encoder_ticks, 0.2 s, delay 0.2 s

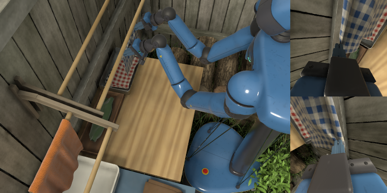R joints 1 31 108 8 -84 -96, 715 -198 326, 81 12 -57, 57 8 82, 2. L joints -30 35 99 -30 -87 -64, 688 -3 325, 81 11 -57, -57 -8 -82, 2. Torso joints 667. Base. Camera 152 812 1423, 25 -47 -85, -91 -41 -5
2060,2400,3278,2135,1089,954,2,1709,2449,3180,1705,1061,1319,2,667,0,0,2048

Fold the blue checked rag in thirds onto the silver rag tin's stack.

2058,2393,3305,2125,1047,959,0,1701,2442,3206,1707,1023,1312,0,667,0,0,2048
